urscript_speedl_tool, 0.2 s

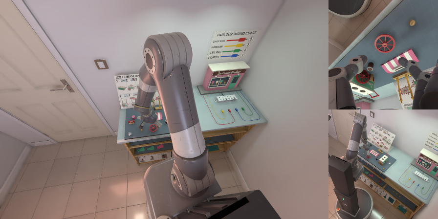R -83 775 485, 13 97 20, -82 0 57, 76, tips 0 -51 176, 30 125 157, 0 48 178, -30 123 159. Base. Head -21 52. Camera 882, 0 78 62, 100 0 0

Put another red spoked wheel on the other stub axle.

speedl(in_tool([0.062, 0.026, 0.025, 0.25, -0.51, 0.77]), a=5)
rq_move(128)
set_thumb([0.000, 0.000, 0.000])
set_index([0.000, 0.000, 0.000])
set_middle([0.000, 0.000, 0.000])
set_ring([0.000, 0.000, 0.000])
set_base([0.000, 0.000, 0.00])
set_head([0.00, 0.00])
